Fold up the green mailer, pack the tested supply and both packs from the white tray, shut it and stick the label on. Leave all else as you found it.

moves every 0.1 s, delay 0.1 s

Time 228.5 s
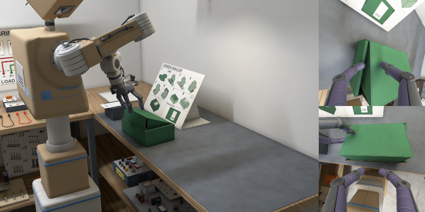C517 R461622635521594527554511417034t500475646i500525647e481528592 L470637674550583474563445445036t500528646i500476646e398568729

R527485489493500502500 L493505505
R534489495495500502500 L495506499i500499500
R538492498496500501500 L496508497499500500500
R538493499497500501500 L496510497t500498500
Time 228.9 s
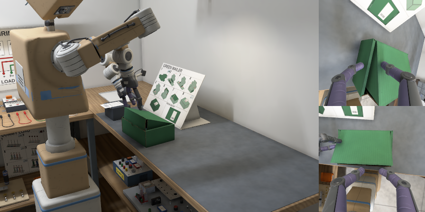C517 R474616631518597518554505416034t500475646i500525647e486523581 L467640676552581472563441449040t500530646i500473646e392571733

R538493500497500500500 L496510497
R540493500497500500500 L497510497
R540493500497500500500 L498507498t500497500
R536494499498500500500 L498505499
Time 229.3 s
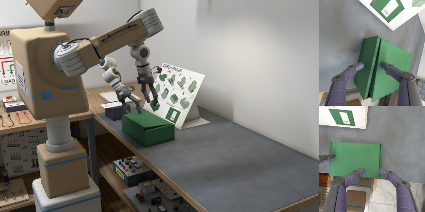C517 R491614632517598513554501416034t500475646i500525647e489524575 L466644676552580471563441450040t500529646i500473646e390574732

R524495499499500500500
R511497499 L499501499t500497500
R501498499
hold
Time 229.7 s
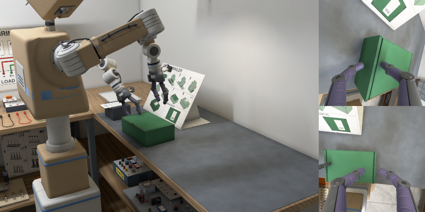C517 R500613632516598511555500416034t500475646i500525647e489524574 L466645675552580471563441450040t500529646i500473646e390574732

hold
hold
L498497501i500504500
L495493504t500499499
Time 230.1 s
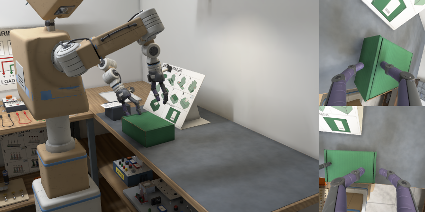C517 R500612632517598511555500416034t500475646i500525647e489524574 L466645676552580471563441450040t500529646i500473646e390575732

L491487510i500504500
L486483514499500499500t500501500i500504500
L477484518496500497500t500492499i500509498
L467486521492501494500t500496500i500502500
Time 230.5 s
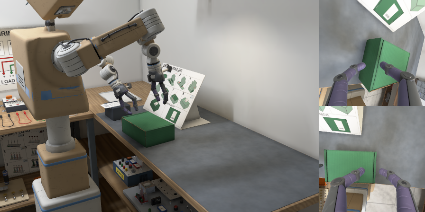C517 R500612632517598511555500416034t500475646i500525647e489524574 L461639681553579470562439450034t500528646i500477646e385572736

L457492521488501492500t500496500
L450496522485501490500t500495499i500508498
L448500523484500487500t500486495i500522491
L448502524484498486500t500497499i500504499
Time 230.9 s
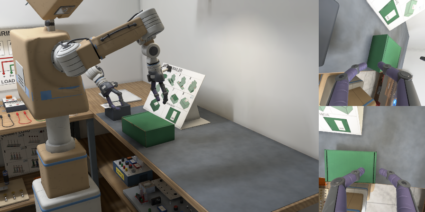C517 R499612632517598511555500416034t500475646i500525647e489524574 L442636690562565457553424462021t500520645i500483645e356570742

L452505526486494485500t500504502i500492503
L456508529489490483500
L460511532492486482500
L464513533494483483500i500496501
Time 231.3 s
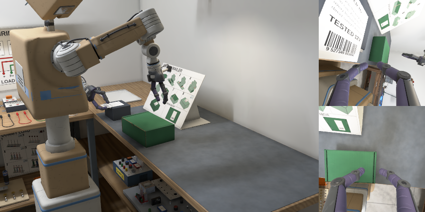C517 R500612632517598511555500416034t500475646i500525647e489524574 L423639702579541455537409482023t500521646i500482646e332565738

L469512530496484485500
L475510524497486487500
L482507516498489490500
L488505508498493493500
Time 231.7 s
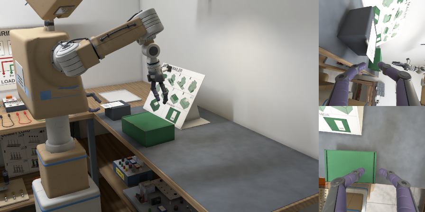C517 R500612632517598511555500416034t500475646i500525647e489524574 L411643714593522471521402494026t500522646i500479647e329572735

L494502503499496497500
L498500500500498499500
hold
hold
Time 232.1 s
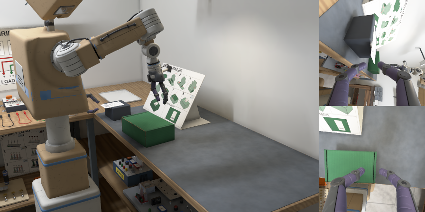C517 R500612632517598511555500416034t500475646i500525647e489524574 L409644716595518476517402496026t500522646i500479647e328577733

hold
hold
L500499498
L501498497
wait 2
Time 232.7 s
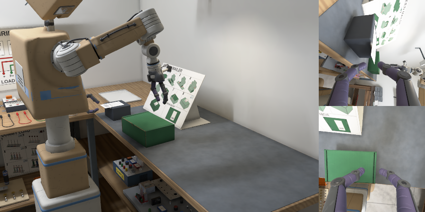C517 R500612632517598511555500416034t500475646i500525647e489524574 L409644716595518476517402496026t500522646i500479647e328577733

L499499499
hold
L502499499t500497499i500504499
L508498500t500488496i500517494e507502502
L513498502t500495499i500506498
L516498504t500487495i500519492
